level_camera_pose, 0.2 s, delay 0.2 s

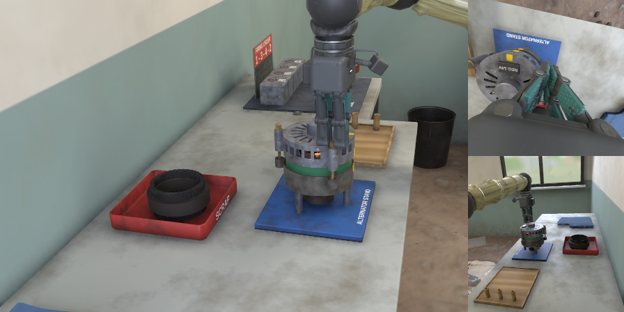R 148 376 886, 0 100 0, -44 0 -90, 3. Camera 1318, -3 41 91, 100 6 0
R537594471500600500456500410003

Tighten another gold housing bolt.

R537594472500600500403500475000
